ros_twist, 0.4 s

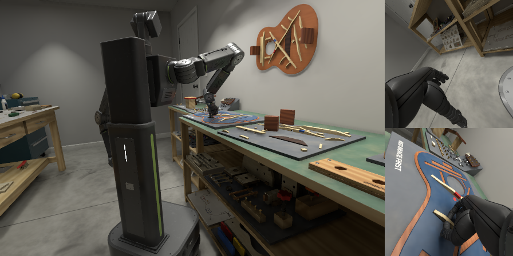R 493 -194 801, 0 -1 -100, 100 1 0, 0, tips 16 29 91, 16 45 92, 5 38 54, -9 36 48, -18 34 44. L 128 289 436, 6 5 -100, -98 -21 -7, 81, tips 13 10 103, 18 -89 104, 3 -90 105, -11 -90 102, -24 -88 86. Base. Camera -798 -629 1035, 89 41 -22, 41 -91 -5

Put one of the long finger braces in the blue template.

right_twist: {linear: {x: 0.000, y: 0.000, z: 0.000}, angular: {x: 0.00, y: 0.00, z: 0.00}}
right_gripper: {position: 0.005}
right_thumb: {thumb_x: 0.000, thumb_y: -0.011, thumb_z: 0.001}
right_index: {index_x: 0.000, index_y: 0.013, index_z: 0.001}
right_middle: {middle_x: 0.000, middle_y: 0.000, middle_z: 0.000}
right_ring: {ring_x: 0.000, ring_y: 0.000, ring_z: 0.000}
right_little: {little_x: 0.000, little_y: 0.000, little_z: 0.000}
left_twist: {linear: {x: 0.000, y: 0.000, z: 0.000}, angular: {x: 0.00, y: 0.00, z: 0.00}}
left_gripper: {position: 0.081}
left_thumb: {thumb_x: 0.000, thumb_y: 0.000, thumb_z: 0.000}
left_index: {index_x: 0.000, index_y: 0.000, index_z: 0.000}
left_middle: {middle_x: 0.000, middle_y: 0.000, middle_z: 0.000}
left_ring: {ring_x: 0.000, ring_y: 0.000, ring_z: 0.000}
left_little: {little_x: 0.000, little_y: 0.000, little_z: 0.000}
cmd_vel: {linear: {x: 0.000, y: 0.000}, angular: {z: 0.000}}
